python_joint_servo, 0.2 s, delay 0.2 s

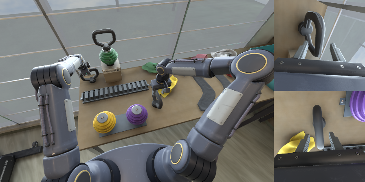R joints 28 37 39 104 -51 60 31, 459 -220 143, 0 0 -100, -10 99 0, 52. L joints -6 61 -22 55 -1 30 -76, 760 257 139, 55 4 -83, 79 30 54, 59. Torso joints 531. Base. Camera 47 -12 756, 59 -10 -80, -16 -99 0
right.servo_j([0.491, 0.645, 0.681, 1.815, -0.888, 1.045, 0.548])
right.gripper.move(0.052)
left.servo_j([-0.107, 1.072, -0.383, 0.964, -0.026, 0.516, -1.319])
left.gripper.move(0.059)
torso.move(0.531)
base.move(0.000, 0.000, 0.000)

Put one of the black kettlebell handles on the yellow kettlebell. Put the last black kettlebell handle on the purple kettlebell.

right.servo_j([0.479, 0.720, 0.614, 1.835, -0.965, 0.958, 0.589])
left.servo_j([-0.053, 1.193, -0.361, 0.811, -0.021, 0.537, -1.324])
left.gripper.move(0.052)
